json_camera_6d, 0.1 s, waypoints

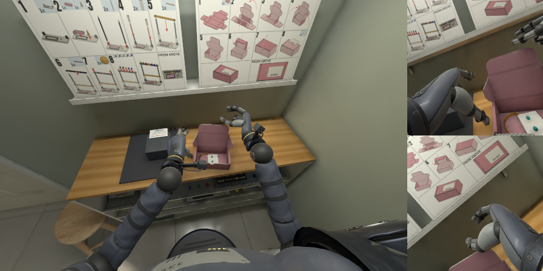R 97 -92 587, -80 -35 49, 56 -73 39, 45, tips 15 17 124, 24 77 125, 6 77 126, -10 40 66, -21 39 59. L -67 36 599, 22 6 97, 22 97 -11, 96, tips 15 12 123, 23 -106 124, 6 -107 125, -10 -40 66, -21 -39 60. Base. Head -9 49. Camera 1422, 0 -66 -75
{"right": {"position": [0.097, -0.092, 0.587], "rotation": [-0.216, -0.591, -0.777, 0.565, -0.725, 0.394], "gripper": 0.045, "thumb": [0.015, 0.017, 0.124], "index": [0.024, 0.077, 0.125], "middle": [0.006, 0.077, 0.126], "ring": [-0.010, 0.040, 0.066], "little": [-0.021, 0.039, 0.059]}, "left": {"position": [-0.067, 0.036, 0.599], "rotation": [0.949, -0.241, -0.202, 0.223, 0.969, -0.109], "gripper": 0.096, "thumb": [0.015, 0.012, 0.123], "index": [0.023, -0.106, 0.124], "middle": [0.006, -0.107, 0.125], "ring": [-0.010, -0.040, 0.066], "little": [-0.021, -0.039, 0.060]}, "base": [0.000, 0.000, 0.000], "head": [-0.152, 0.852]}

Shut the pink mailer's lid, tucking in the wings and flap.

{"right": {"position": [0.096, -0.081, 0.594], "rotation": [-0.215, -0.594, -0.775, 0.566, -0.723, 0.397], "gripper": 0.045, "thumb": [0.015, 0.017, 0.124], "index": [0.024, 0.078, 0.125], "middle": [0.006, 0.078, 0.125], "ring": [-0.010, 0.040, 0.066], "little": [-0.021, 0.039, 0.059]}, "left": {"position": [-0.056, 0.050, 0.625], "rotation": [0.949, -0.247, -0.196, 0.230, 0.967, -0.108], "gripper": 0.096, "thumb": [0.015, 0.012, 0.123], "index": [0.024, -0.105, 0.124], "middle": [0.006, -0.107, 0.125], "ring": [-0.010, -0.040, 0.066], "little": [-0.021, -0.039, 0.060]}, "base": [0.000, 0.000, 0.000], "head": [-0.150, 0.850]}
